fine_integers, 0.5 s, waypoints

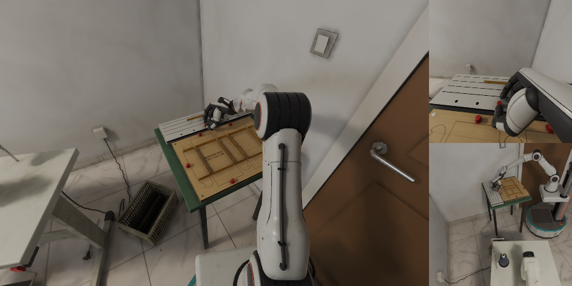R 778 86 837, -10 56 -82, 99 17 0, 9, tips 24 45 154, 25 89 156, 9 62 104, -14 57 93, -30 56 84. Base. Head -8 45. Camera 23 145 1459, 70 -10 -71, -14 -99 0
77764,8551,83659,-16988,-20104,-5267,909,2428,4505,15419,2474,8930,15608,891,6157,10447,-1389,5718,9328,-3039,5577,8407,0,0,0,-1410,7860

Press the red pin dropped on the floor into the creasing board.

77750,8206,86344,-17965,-21427,-3803,894,2429,4462,15491,2463,8906,15638,891,6157,10547,-1384,5733,9422,-2956,5573,8410,0,8,0,-1426,7859
